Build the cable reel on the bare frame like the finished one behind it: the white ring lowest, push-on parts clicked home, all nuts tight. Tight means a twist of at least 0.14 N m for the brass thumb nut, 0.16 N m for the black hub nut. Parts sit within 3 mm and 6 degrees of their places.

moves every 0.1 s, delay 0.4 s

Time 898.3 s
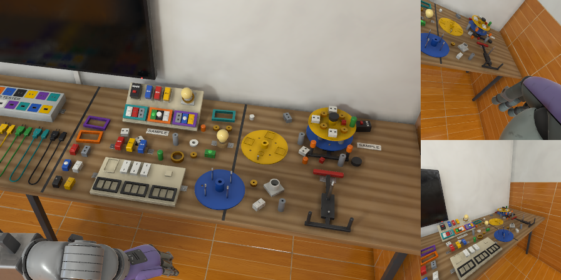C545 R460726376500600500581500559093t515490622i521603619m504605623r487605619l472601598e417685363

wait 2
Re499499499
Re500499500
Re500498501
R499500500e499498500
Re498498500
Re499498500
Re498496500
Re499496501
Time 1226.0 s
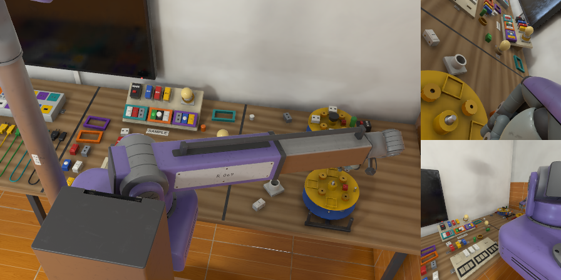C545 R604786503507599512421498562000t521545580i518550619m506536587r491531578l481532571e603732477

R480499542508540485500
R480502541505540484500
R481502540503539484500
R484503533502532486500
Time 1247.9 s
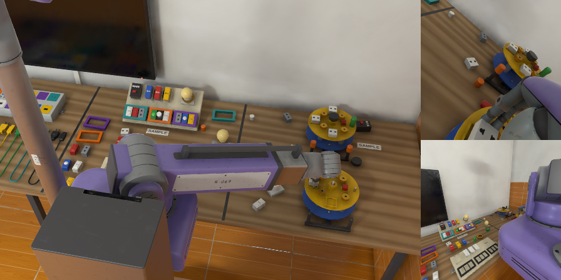C545 R583793497500600500522500597025t515527622i523567623m506567623r492529564l483531557e557736463

hold
hold
hold
Rt501507498i500496499m500496499r500500499
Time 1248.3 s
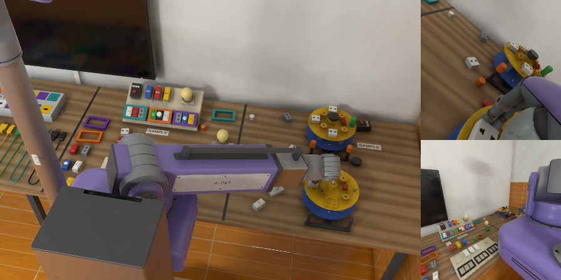C545 R583795497499600501523499597025t515527622i523567623m506567623r492529564l483531557e558738462

R500499500t500501500i500501500m500500499r499500500
Rt500499500m500501500r499500500
Rr500500499
R499499501t500499500i500501500m500501500r500500499
Rt500499500i500501500m500501500
Rt500496500i500504500m500504500
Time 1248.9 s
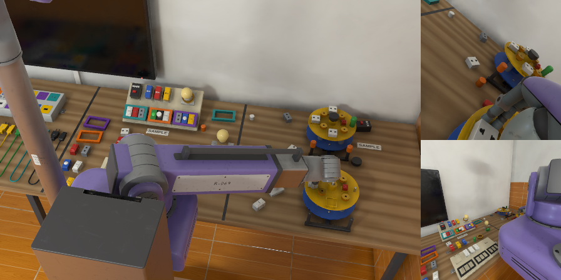C545 R583796497499600502523498597026t515526622i524567623m506567623r492529564l483531557e558739462

hold
Rt500498500i500504500r500500503l500500502
Rl500499506
Rt500501500i500500499r499502509l500501507
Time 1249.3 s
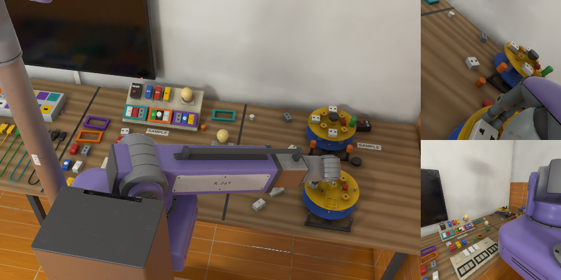C545 R583795497499600502523498597030t515524622i523569623m506569623r492529565l483531557e558738462

R500494500t501499500i500502500m500502500l500500507
R499484502500499500500t501497500i500503500m500504500r500501505l500502508
R498478512500493500500r500501503
R495480529499484500500r500501503l500502505
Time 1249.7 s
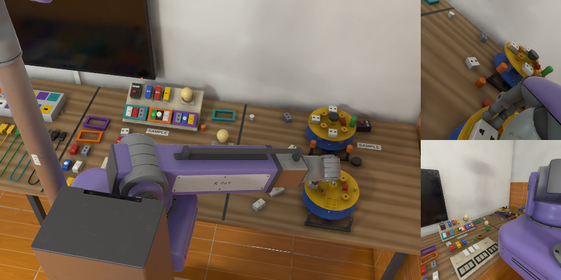C545 R583795497499600502523498597037t514521622i523574623m506573623r492529567l483530559e558738462

R493486546499475500500t500499500
R491494558499469500500r500500501
R490498564500465500500l500500501
R490500566500464500500
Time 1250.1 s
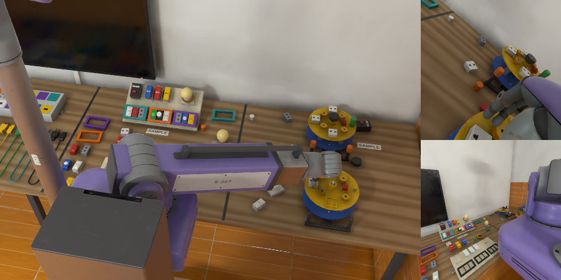C545 R583792498499600502522498598040t515520622i523576623m506575623r492530575l482531567e558735463

R490502565501465500500
R490506563501466500500
R491514555501470500500
R493524546500475500500
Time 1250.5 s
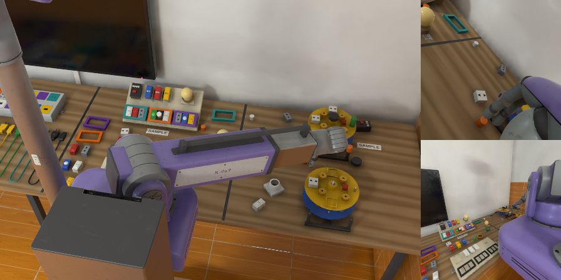C545 R581787518499600500483500598043t515519622i523576623m506577623r492531578l482532570e567732482

R495532534500482500500
R496537523501488500500
R497537513501493500500
R498533506501496499500
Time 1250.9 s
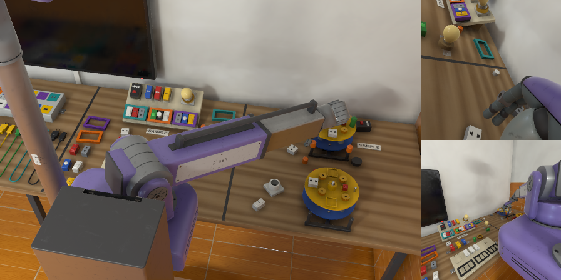C545 R578789540500600500446500584043t515519622i523576623m506577623r492531578l482532570e576735509

R499524502
hold
R500502499500500500500
hold
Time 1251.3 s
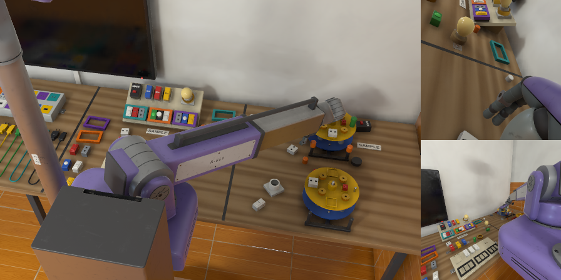C545 R576803553500600500427500569043t515519622i523576623m506577623r492531578l482532570e579746522

hold
R500508500t500502500i500496500m500498500
R500516500t500505500i500493500m500494500
R500518500i500493500
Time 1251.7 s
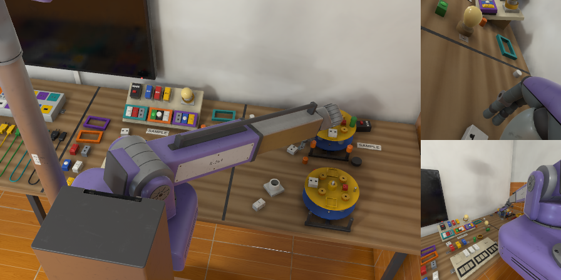C545 R576810553500600500426500568043t515519622i523576623m506577623r492531578l482532570e579752523

R500512500t500505500i500492500m500494500
R499506499t500504500i500493500m500494500
Rt500504500i500492499m500494500
Rt500499500i500497500m500494500
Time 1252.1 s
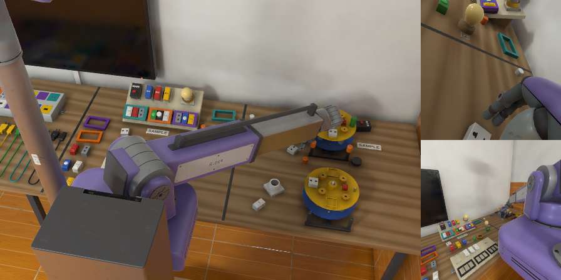C545 R576812553500600500426500568038t515521622i523573623m506575623r492531578l482532570e580754523

Rt500503499i500496499m500499499
R500500500t501510497i499495499m500498498r500499498l501500499
Rt501516496i499493499m500496498r500499496l502499496
Rt502516496i499492499m499494498
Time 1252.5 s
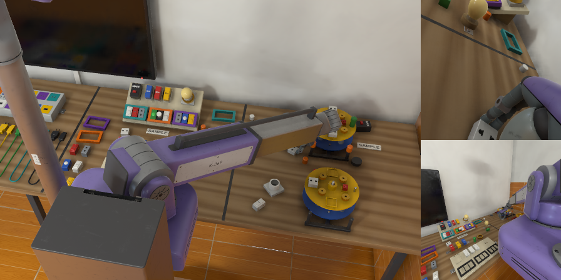C545 R576816553500600500426500568028t515524622i524566623m506567623r492531578l482532570e580757523

Rr500499496l502499496
Rr500499496l501499496
R500493500m500494498r500499496l501499496
R500482500r500499496l501499496
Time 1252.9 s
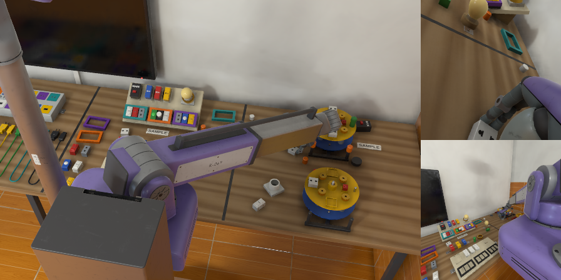C545 R576816553500600500426500568026t515524622i524565623m507567623r492531577l482532569e580758523

R501467497500501500500r500499496l501500496
R502455494500504500500r500499496
R509447485500510500500r500499496
R516448472500519500500r500499496l500501498
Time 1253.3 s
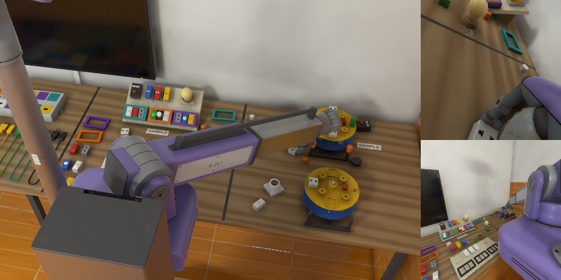C545 R576815553500600500426500568025t515525622i524564623m506566623r492530572l483530563e580757523

R524459459500527500500
R531473448500535500500
R534487444500538500500r500500497
R536495441500541500500
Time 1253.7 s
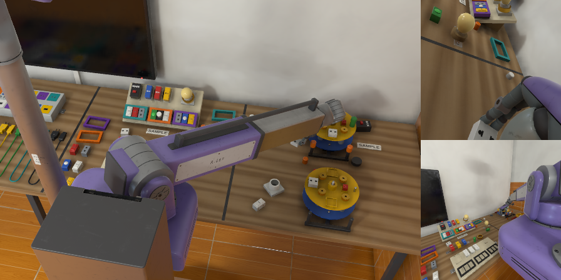C545 R578800551501600500430500572025t515525622i524564623m506566623r492528568l484530559e579744520

R535499443500539500500
R533500446500537500500
R527505455499530499500
R518513470499521499500
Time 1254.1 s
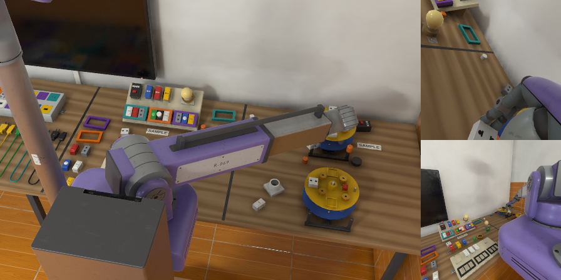C545 R588789533500600500465500594025t515525622i524564623m506566623r492528566l483531557e579733497

R509516485499511499500
R503511494
hold
hold
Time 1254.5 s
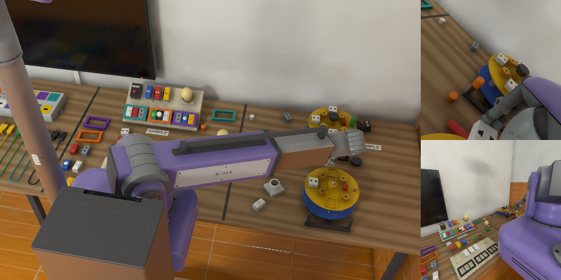C545 R600789513499600500513500599025t515525622i524564623m506566623r492528565l483531557e577733477

hold
hold
hold
R500501501500503500500
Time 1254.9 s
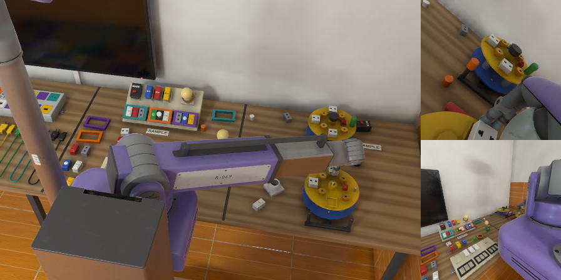C545 R602793509500600500522500597025t515525622i524564623m506566623r492528565l483531557e577737473

R501502502500506501500
R501504503500506501500
R500504502500505501500
R499504501
R499504500
hold
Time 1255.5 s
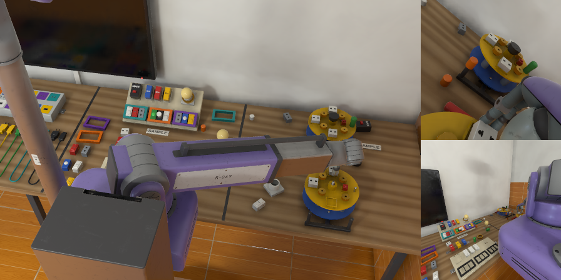C545 R603793509499600500526501597025t515525622i524564623m506566623r492528565l483531557e576737474

hold
hold
R500499500t502511497i499494499m500496499r500501499
R500498500t501504499i500498499m500499499r500500499
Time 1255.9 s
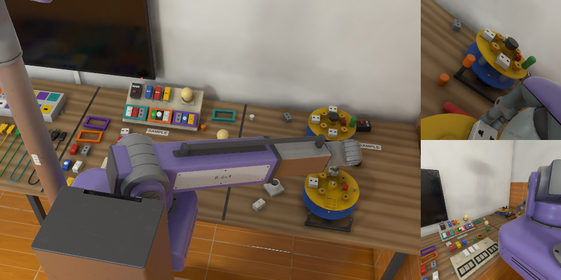C545 R603795509498600500530501595025t515525622i524564623m506566623r492528565l483531557e576738474

Rt500499500i500501500m500501500r500499500
Rr500499500
Rt500499500i500501500m500501500
Ri500501500m500501500
Rt500497500i500503500m500503500r500501499
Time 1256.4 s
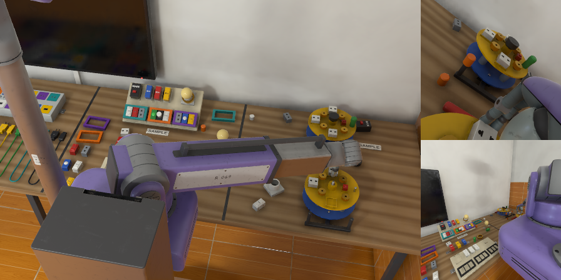C545 R603796509499600500530501595026t515524622i524564623m506566623r492528565l483531557e576739474

Rt500496500i500504500m500504500
Rt500497500i500504500r500501502l500500502
Rt500501500i500505500m500502500r499501505l499500506
Rm500501500r499501506l500499507
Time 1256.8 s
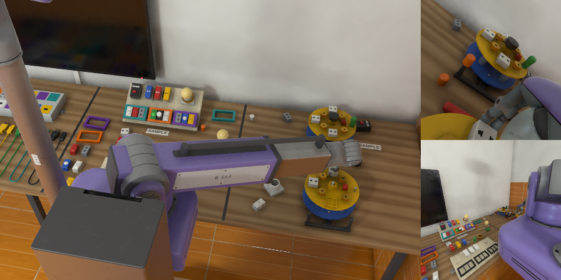C545 R603795509499600500530501595030t515522622i524566623m507568623r493527565l483531557e576739474

R498494501t500501500i499504500m500503500r499502509l499501508
R497483502t500498500i499504500m500505500l500501504
R488477510500503500500r500502505
R475479522500506500500r500501502l500501505
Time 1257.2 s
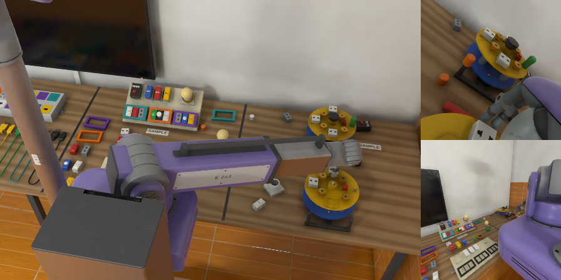C545 R603795509499600500530501595037t515520622i524571623m507572623r492528568l483531559e576739474

R460487534501510500500
R451494541501511500500
R446498543500512500500
R444499543500513500500
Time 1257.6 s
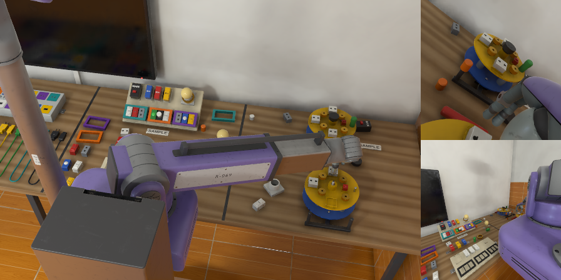C545 R602790511499600500531501595041t515520622i523576623m507576623r492530576l482532566e574734475

R443499541500513500500
R441499539501513500500
R440499537501512500500
R439499536501512500500
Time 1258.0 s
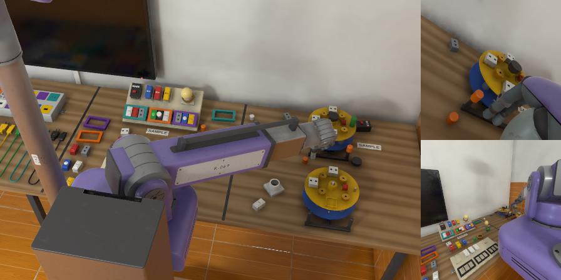C545 R585787525498600500543501590043t515519622i523576623m507577623r492531578l482532570e556731487

R439500534500512500500
R438500533500513500500
R437500531500513500500
R437499529501513500500
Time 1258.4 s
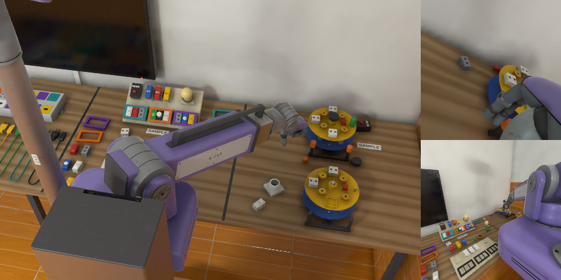C545 R567787539499600500557501582043t515519622i523576623m507577623r492531578l482532570e532731500

R437499527501513501500
R436499525501512501500
R435500523500512501500
R433500521500513500500
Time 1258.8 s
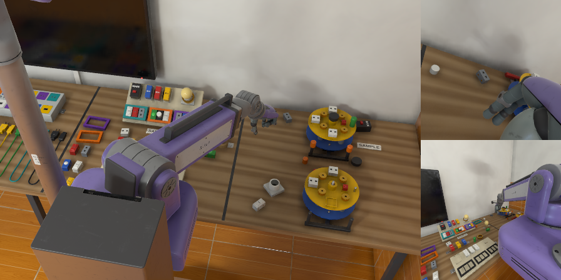C545 R540787554500600500571500571043t515519622i523576623m507577623r492531578l482532570e509731512

R434499520500513501500
R434499518500513501500
R434500516500512501500
R432500515500513501500
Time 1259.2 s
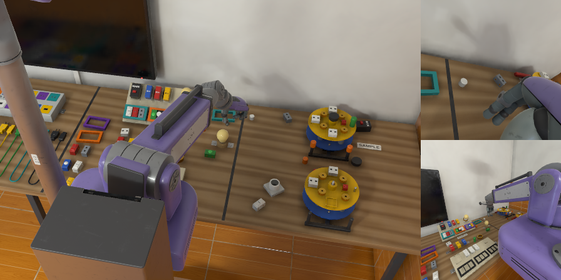C545 R516787565500600500581500558043t515519622i523576623m507577623r492531578l482532570e487731523

R432500513500513501500
R432500511500513501500
R432500509500512501500
R432499507499513501500
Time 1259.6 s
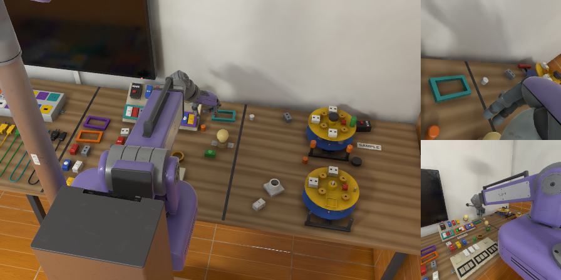C545 R494787572500600500589499545043t515519622i523576623m507577623r492531578l482532570e464731533

R431499505499513501500
R432499503499513502500
R432502501500513502500
R434505500500513502500
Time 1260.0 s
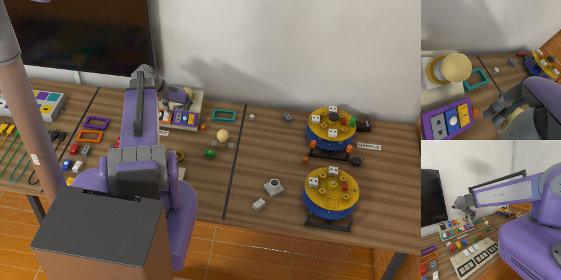C545 R465787578501600501596499528043t515519622i523576623m507577623r492531578l482532570e441732542

R440513499499512501500
R450523498499510501500
R462533497499508501500
R475538497499505502500
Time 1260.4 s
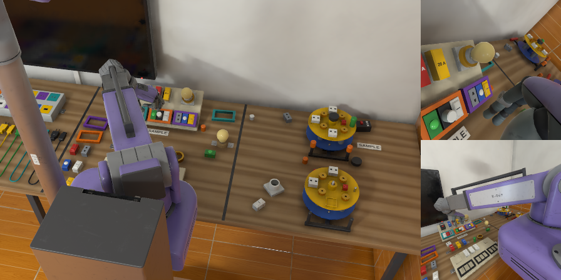C545 R438787580501600501599499511043t515519622i523576623m507577623r492531578l482532570e418732549

R485538498499503502500
R494534499
R498526499
hold
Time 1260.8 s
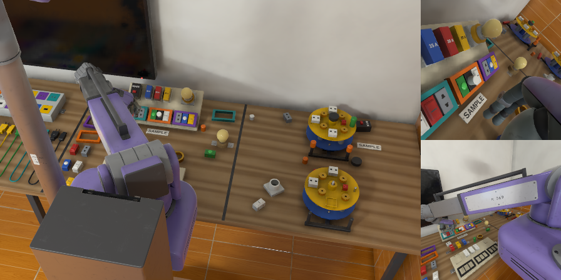C545 R418795580502600501600498497043t515519622i523576623m507577623r492531578l482532570e399739554

R501503499500500500500
hold
hold
hold
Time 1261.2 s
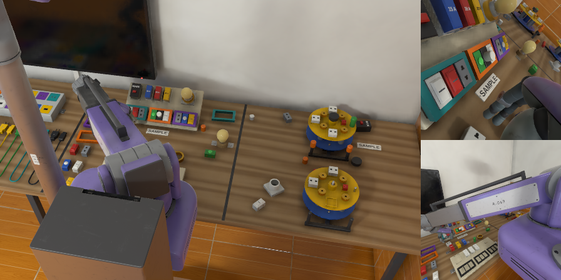C545 R413808579500600500600500494043t515519622i523576623m507577623r492531578l482532570e396750556

hold
R501507500t500504500i500492500m500497500
R501515500t500506500i500490500m500495500
R501517500i500490500
R501512499t500505500i500491499m500495500
R501506499t500504500i500496499m500495500
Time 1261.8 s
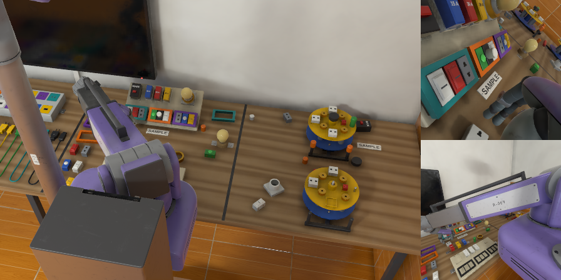C545 R413810579500600500600500494043t515519622i523576623m507577623r492531578l482532570e396751556

Rt500499500m500495500
Rm500495500
Ri500499500m500495500
Ri500501500m500495500
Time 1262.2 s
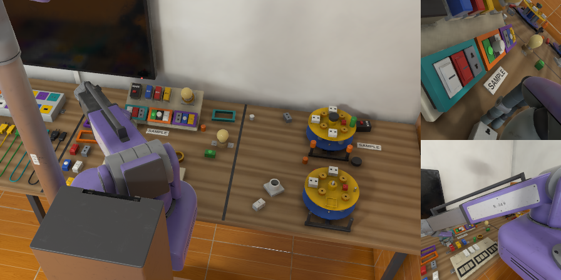C545 R414815579500600500600500494029t515524622i524566623m507571623r492531578l482532570e396756556

Rt500504499i500501500m500499500
Rt501510498i500497499m500498499r500500498l500500499
Rt501515497i499494499m499496498r500499496l501499497
Rt501515496i499493499m499493497l502499496
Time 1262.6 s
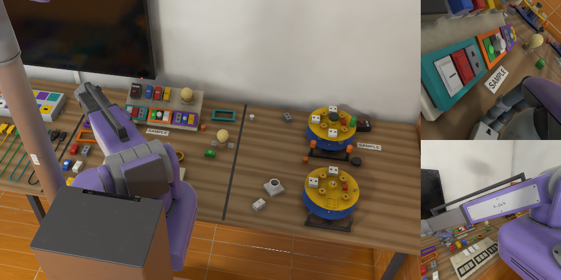C545 R414816579500600500600500494028t515522622i524565623m507566623r492531578l482532570e396757556

R500493500r500499496l502499496
R500481500t501514496i499492498m500492497r500499496l501499496
R502465499r500499496l501499496
R506450499r500499496l501499496
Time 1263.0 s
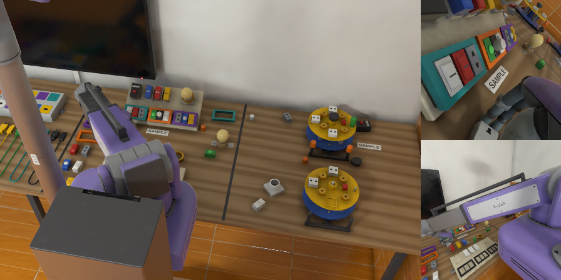C545 R414816579500600500600500494026t515524622i524565623m507566623r492531577l482532569e396757556

R517444500r500499496l501500497
R532444501r500499496l501500497
R549454501500501500500r500499496
R562470499500502500500
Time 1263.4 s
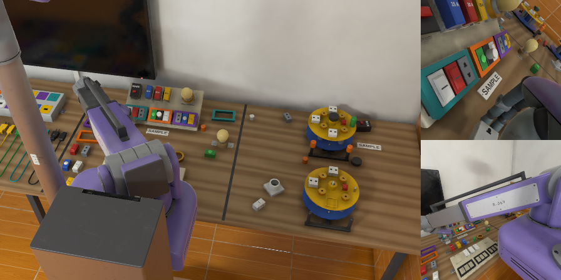C545 R414809580500600500600500494025t515525622i524565623m506565623r492530572l483530563e396751556

R570486497t500514496r500500496l500501499
R572494495500502499500
R573498493
R573500490501502499500
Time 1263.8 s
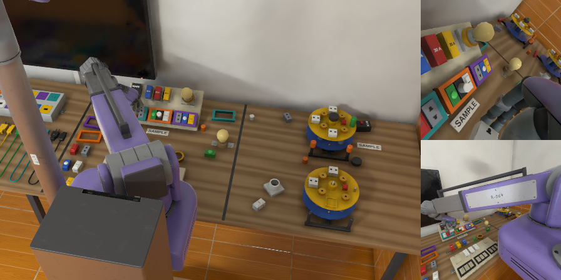C545 R427788580500600500600500494025t515525622i524565623m506565623r492528568l484530559e405733555

R573500487i499493499r500500497l500501500
R573500484500502499500
R572499482500502499500
R572500479
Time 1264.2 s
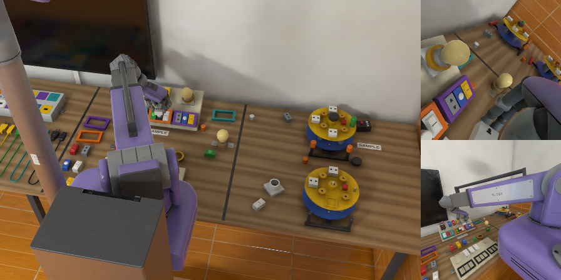C545 R454786577500600499600500491025t514525622i524565623m506565623r492528566l484531557e428730552

R571500477501502499500
R570500474
R569500472500502499500
R568500469
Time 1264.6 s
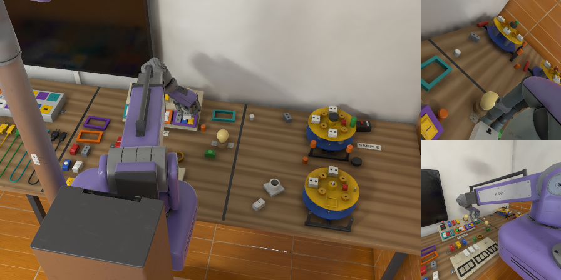C545 R481786571500600500599500489025t514525622i523565623m506565623r492528564l483532556e450730547

R567500467500502499500
R565500465
R564500463500502499500
R563500461
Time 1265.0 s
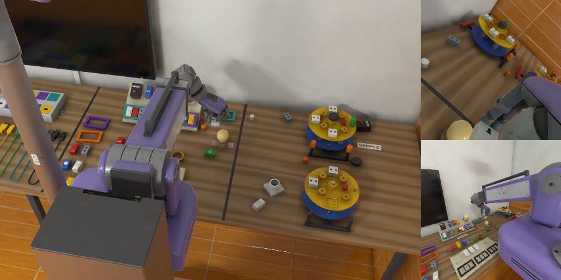C545 R507786561500600500599500487025t514525622i523565623m506565623r492528564l483532556e472730538

R562500459500502499500
R561500457500502499500
R559500454500502499500
R557500452500502499500
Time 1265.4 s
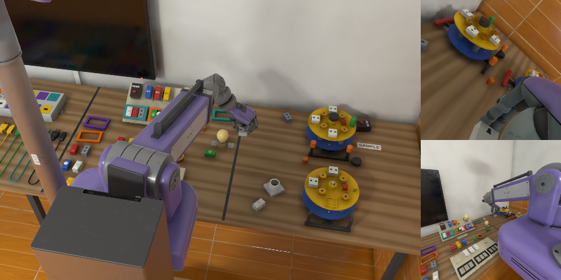C545 R531786547500600500599500485025t514525622i523565623m506565623r492528564l483532556e491729526

R555500450500502499500
R553500450499502499500
R551500447499502499500
R549500446500502499500
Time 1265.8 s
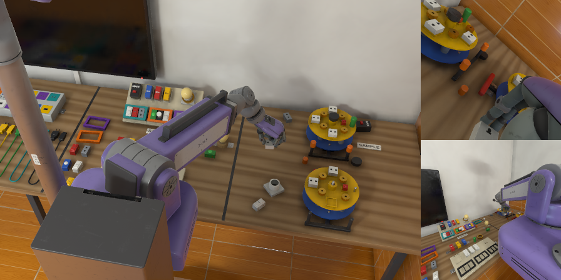C545 R550786532500600500599500483025t514525622i523565623m506565623r492528564l483532556e509729513

R547500443500502499500
R546500442t502514496r499501499l501499501
R542501442499502499500
R538504444
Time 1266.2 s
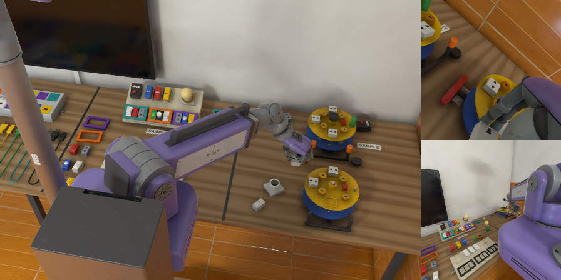C545 R573786510500600500598500481025t514525622i523565623m506565623r492528564l483532556e524729498

R529511455500502499500
R518520471
R508521487
hold
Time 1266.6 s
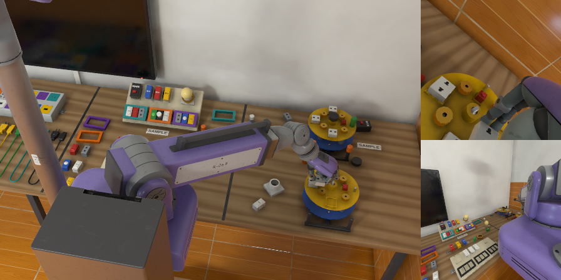C545 R589786488500600500598500479025t515525622i523565623m506565623r492529564l483531557e538729481

R500504499
hold
hold
R501501500500501499500
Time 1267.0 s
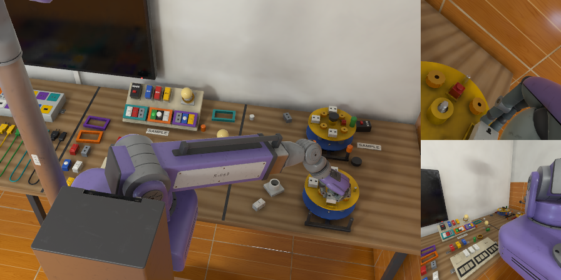C545 R595792478500600500597500478025t515525622i523565623m506565623r492529564l483531557e545734471

R502502500501502499500
R502504500502502498500
R501504499
R500505499
